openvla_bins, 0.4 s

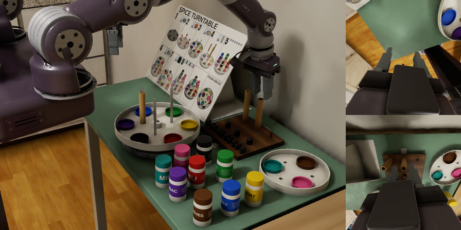R 261 -67 1294, 13 81 57, 63 37 -68, 33. L -184 -221 1440, 0 87 49, -8 48 -87, 60. Base. Camera 704, 0 -88 -48

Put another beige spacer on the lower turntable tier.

128 156 143 128 128 128 90 128 128 128 128 128 128 162 128 128 128
